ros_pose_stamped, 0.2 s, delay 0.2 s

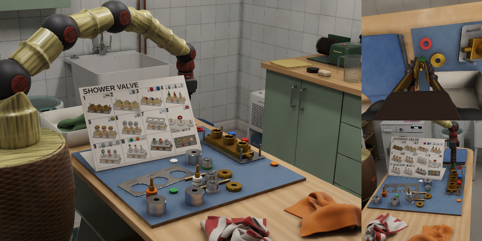R 765 312 67, 0 -1 -100, 5 -100 1, 15. Base. Camera -146 -1507 755, 42 85 -32, 90 -44 1
pose: {position: {x: 0.7653, y: 0.3120, z: 0.0674}, orientation: {x: 1.000, y: 0.025, z: 0.001, w: 0.003}}
gripper: {position: 0.0147}
base: {forward: 0.0000, left: 0.0000, turn_left: 0.000}

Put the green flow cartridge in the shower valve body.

pose: {position: {x: 0.7653, y: 0.3118, z: 0.0739}, orientation: {x: 1.000, y: 0.025, z: 0.001, w: 0.003}}
gripper: {position: 0.0074}
base: {forward: -0.0001, left: 0.0000, turn_left: 0.000}
